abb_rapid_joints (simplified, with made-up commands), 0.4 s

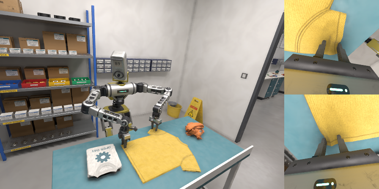R joints 87 30 -102 86 88 -76 -34, 488 -134 814, 1 0 -100, 100 0 1, 34. L joints 91 50 -109 112 84 -72 -8, 402 206 815, 1 0 -100, -94 -34 0, 35. Torso joints 359. Base. Camera 1288 -494 1555, -80 49 -34, 49 87 8
T_ROB_R: MoveAbsJ [86.6,30.4,-102.1,86.2,87.7,-75.9,-33.6], v10, fine, tool0;
T_ROB_R: g_MoveTo 33.9;
T_ROB_L: MoveAbsJ [91.2,50.4,-109.2,111.5,83.7,-72.5,-7.9], v10, fine, tool0;
T_ROB_L: g_MoveTo 35.4;
Set_torso [358.7];
Set_base [0.0,0.0,0.0];

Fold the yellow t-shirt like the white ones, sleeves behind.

T_ROB_R: MoveAbsJ [86.3,29.7,-102.1,84.8,87.9,-76.0,-34.4], v20, fine, tool0;
T_ROB_R: g_MoveTo 25.1;
T_ROB_L: MoveAbsJ [90.9,50.1,-109.1,110.4,83.9,-72.3,-8.7], v20, fine, tool0;
T_ROB_L: g_MoveTo 24.5;
